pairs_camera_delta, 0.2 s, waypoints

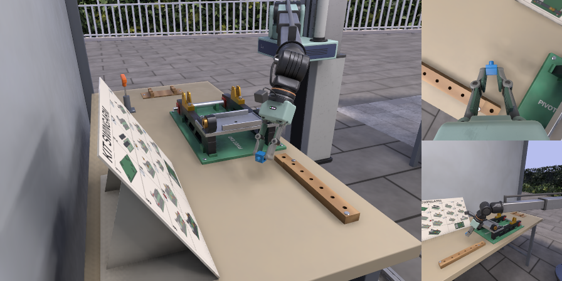R 134 29 791, -31 95 1, -76 -25 60, 21. Base. Camera 1237, -3 -90 -43

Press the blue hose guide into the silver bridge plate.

position x=-4 y=-26 z=-1 rotation rx=-4.5 ry=+7.8 rz=-2.5 grip=-21 | base forward=+0 left=+0 turn_left=+0.0
